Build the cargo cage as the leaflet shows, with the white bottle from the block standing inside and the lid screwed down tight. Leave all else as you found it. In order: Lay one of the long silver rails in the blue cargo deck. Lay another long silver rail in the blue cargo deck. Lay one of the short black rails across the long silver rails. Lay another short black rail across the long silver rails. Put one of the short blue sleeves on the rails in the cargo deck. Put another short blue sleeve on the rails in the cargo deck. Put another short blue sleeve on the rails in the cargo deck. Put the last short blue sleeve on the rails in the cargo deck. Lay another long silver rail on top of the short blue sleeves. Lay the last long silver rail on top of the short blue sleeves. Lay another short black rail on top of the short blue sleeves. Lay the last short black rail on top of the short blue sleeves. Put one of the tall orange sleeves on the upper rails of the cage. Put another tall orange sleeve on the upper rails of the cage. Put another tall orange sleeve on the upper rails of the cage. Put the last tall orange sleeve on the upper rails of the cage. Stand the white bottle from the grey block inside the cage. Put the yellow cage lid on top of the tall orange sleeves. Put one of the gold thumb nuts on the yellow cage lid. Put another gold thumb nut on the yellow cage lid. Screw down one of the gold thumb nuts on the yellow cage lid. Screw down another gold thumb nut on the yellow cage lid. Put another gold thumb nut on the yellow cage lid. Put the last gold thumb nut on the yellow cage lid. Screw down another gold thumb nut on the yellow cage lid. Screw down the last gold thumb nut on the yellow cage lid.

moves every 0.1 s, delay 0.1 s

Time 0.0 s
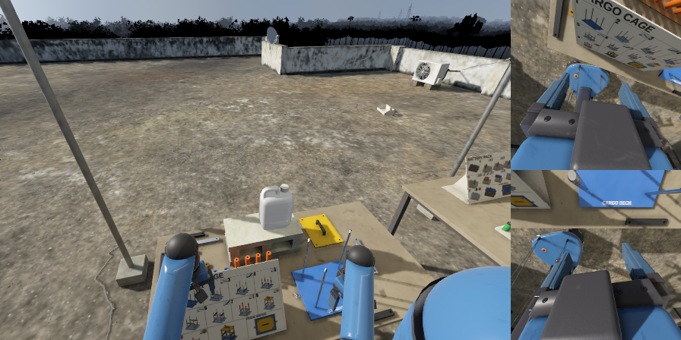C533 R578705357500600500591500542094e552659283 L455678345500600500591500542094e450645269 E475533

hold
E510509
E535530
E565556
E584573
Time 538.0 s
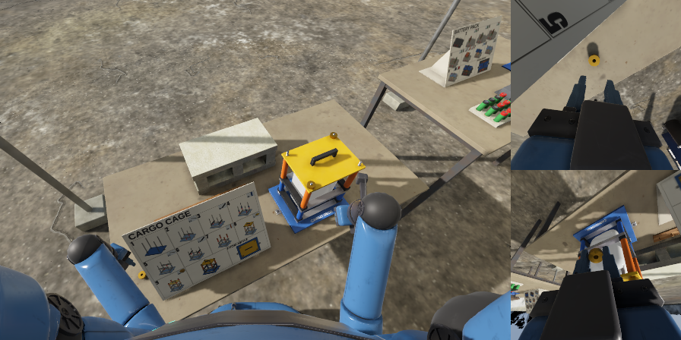C555 R567661322506593535400508496026e554654238 L393708295500600500463500407036e452654241 E500554

L501500501501501500500
L500500500
hold
hold
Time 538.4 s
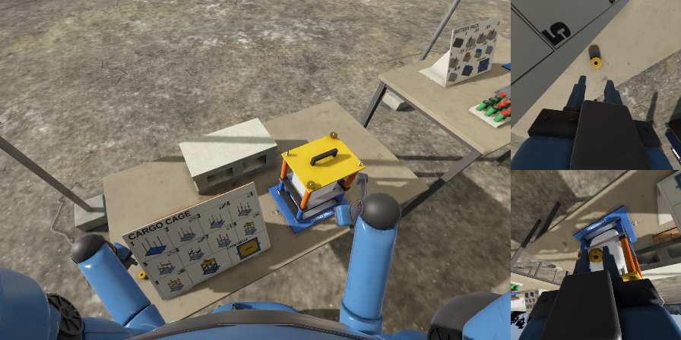C555 R567661322506593535400508496026e554654238 L394709296500600500460500408036e452654241 E500554

hold
L500500500500497500500
L500500499500493500500
L500500498500490499500
L500499498500489499500
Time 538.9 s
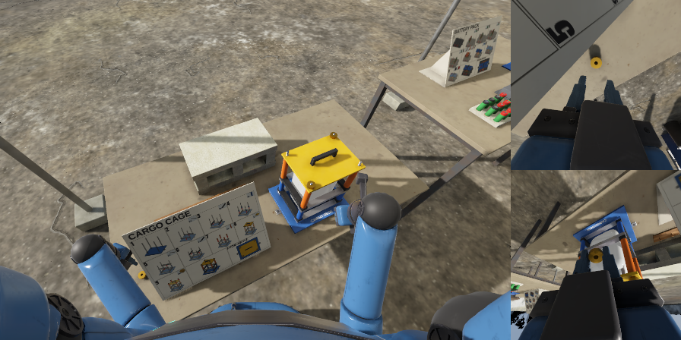C555 R567661322506593535400508496026e554654238 L394709296500600500465500406036e452654240 E500554

L499499499500490500500
L499500499500492500500
L500500499500493500500
L500500500500494500500
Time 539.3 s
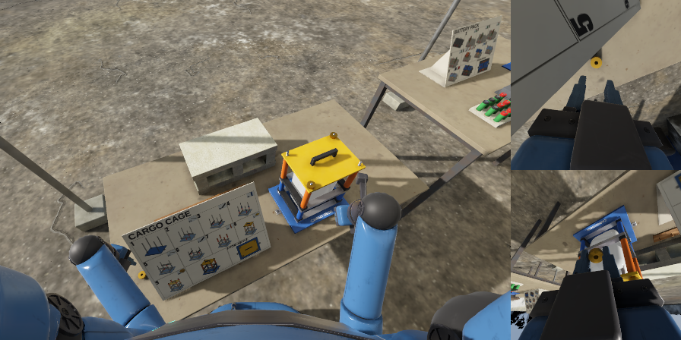C555 R567661322506593535400508496026e554654238 L394709295501600500480501402036e452654241 E500554

L500500500
L500500500499498500500
hold
L500499500500500500500
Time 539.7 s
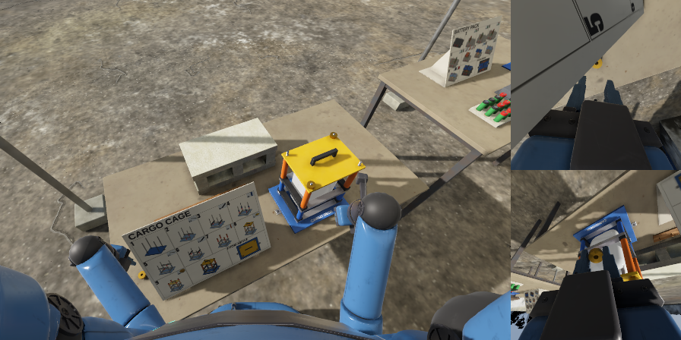C555 R567661322506593535400508496026e554654238 L394709295500600500486500401036e452654241 E500554

hold
hold
hold
L503506500500500498500
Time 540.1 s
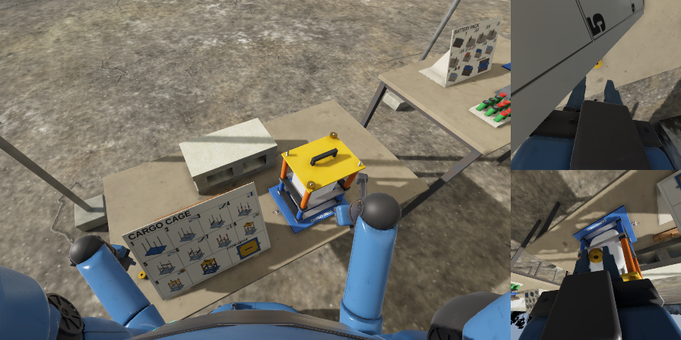C555 R567661322506593535400508496026e554654238 L394709295500600500486500401036e452654241 E500554

L506512500500500496500
L508516500499500494500
L509519499499500494500
L508522499499501495500
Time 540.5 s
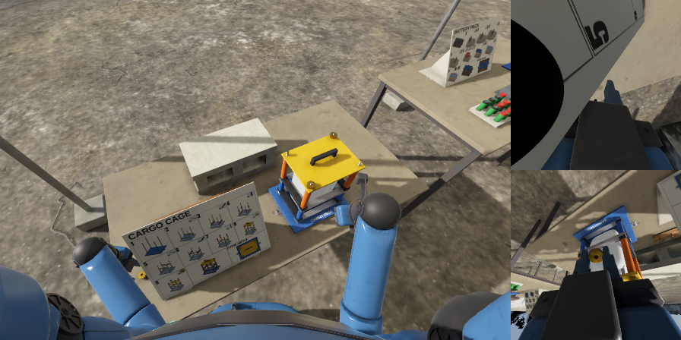C555 R567661322506593535400508496026e554654238 L397715295507600499486500401036e451654241 E500554

L506523499
L504519500500500499500
L503515500
L501511500
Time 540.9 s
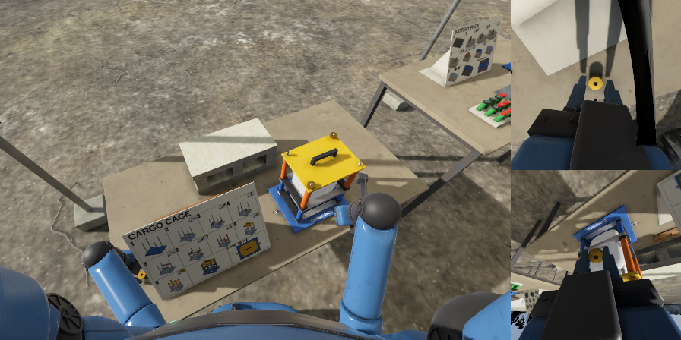C555 R567661322506593535400508496026e554654238 L399724295511599498485500401036e450654242 E500554

L501507500
L500503500
hold
hold
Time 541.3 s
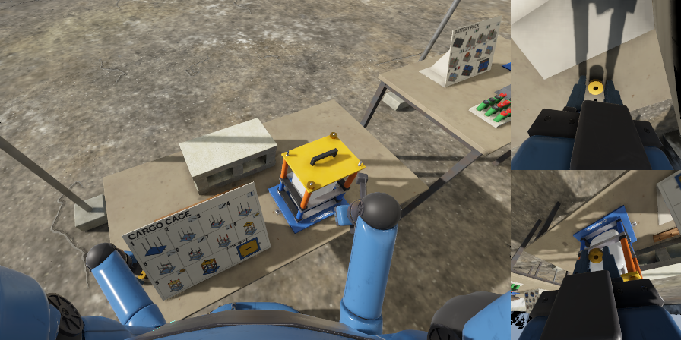C555 R567661322506593535400508496026e554654238 L399727295511599498485500401036e450654242 E500554

L500499500500500500464
hold
hold
hold
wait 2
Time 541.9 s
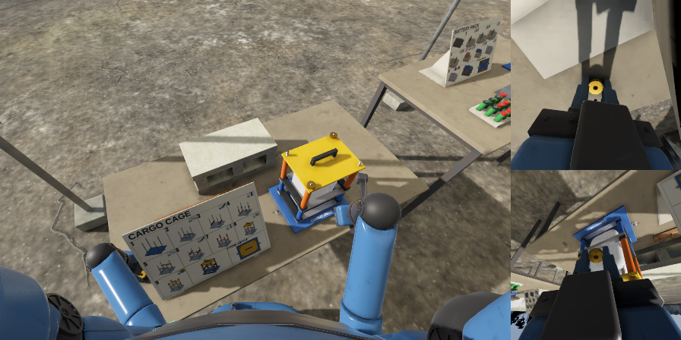C555 R567661322506593535400508496026e554654238 L399727295511599498485500401026e450654242 E500554

hold
L496499500
L492499501
L491500501
L492500501
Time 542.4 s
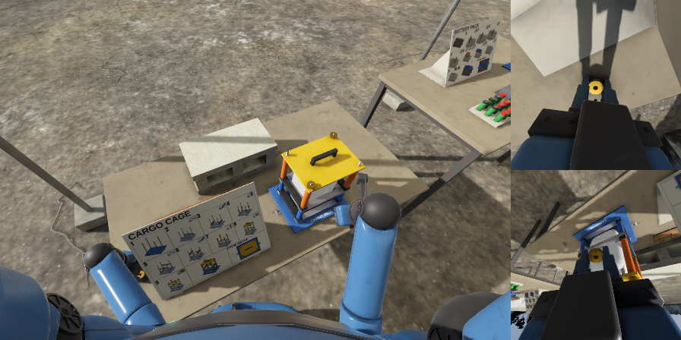C555 R567661322506593535400508496026e554654238 L397727295511599498485500401026e449654243 E500554

L495500501
L498500500500500500514
L500500500500500500511
L500500500
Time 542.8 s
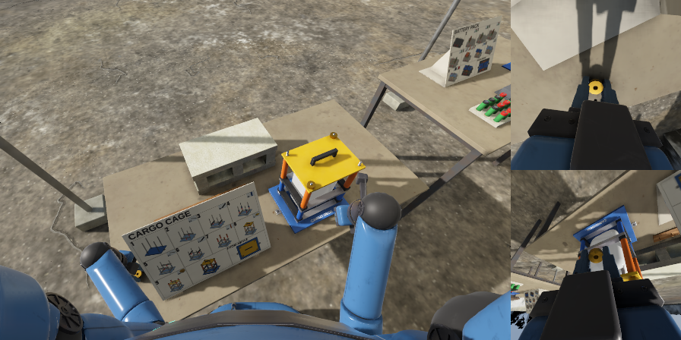C555 R567661322506593535400508496026e554654238 L395727295511599498485500401026e448654245 E500554

hold
hold
hold
L500500500501500501500
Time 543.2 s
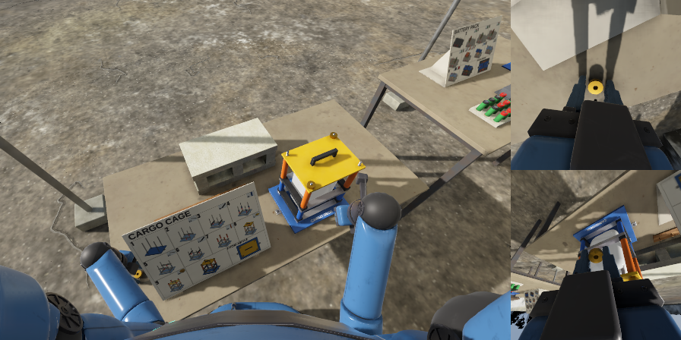C555 R567661322506593535400508496026e554654238 L395727295511599498485500401037e448654245 E500554

L500499500501500502500
L500499500500500504500
L500500500500500505500
L500500499501500506500
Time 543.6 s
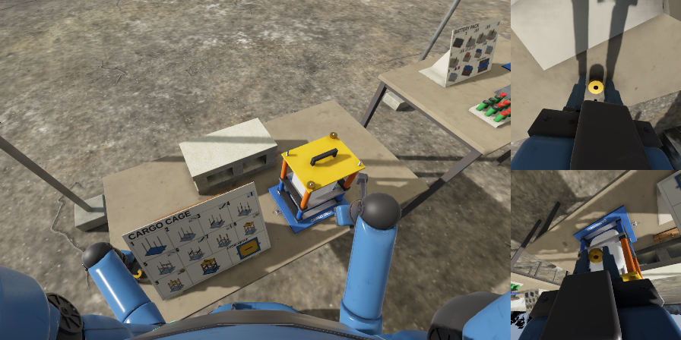C555 R567661322506593535400508496026e554654238 L395727296507600499485500401037e449654244 E500554

L500500500501500505500
L500500500501500504500
hold
hold
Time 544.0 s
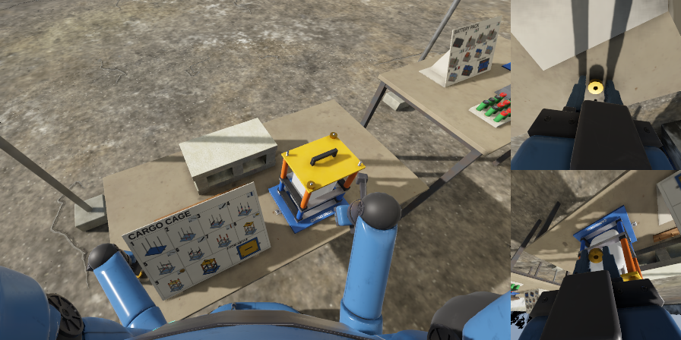C555 R567661322506593535400508496026e554654238 L395727295500600500485500401037e451654241 E500554

hold
L500500500500500500463
hold
hold
hold
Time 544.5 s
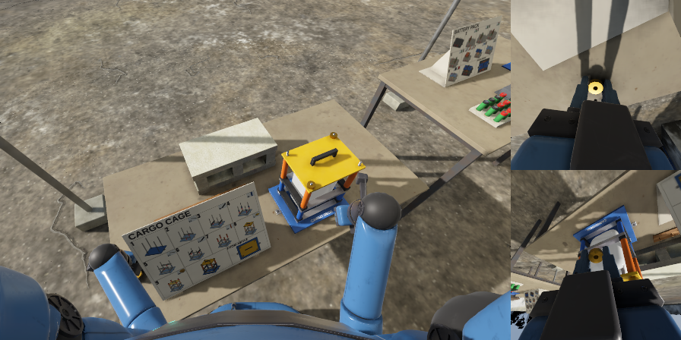C555 R567661322506593535400508496026e554654238 L395727295500600500485500401026e452654241 E500554

hold
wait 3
L500489500
L499478500
L498468501499498500500
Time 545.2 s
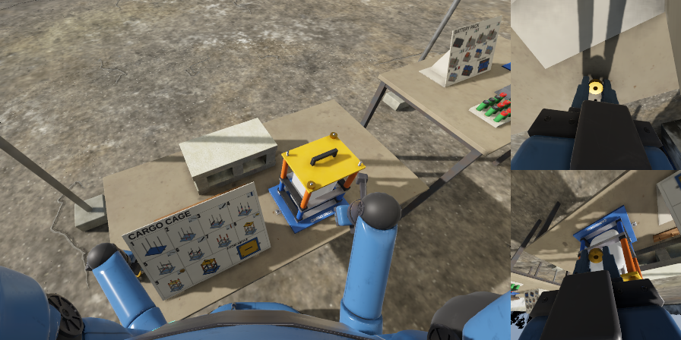C555 R567661322506593535400508496026e554654238 L395724295500600500485500401026e452654240 E500554

L496464503499495500500
L490470507499490500500
L485480510499484501500
L483487512499482501500
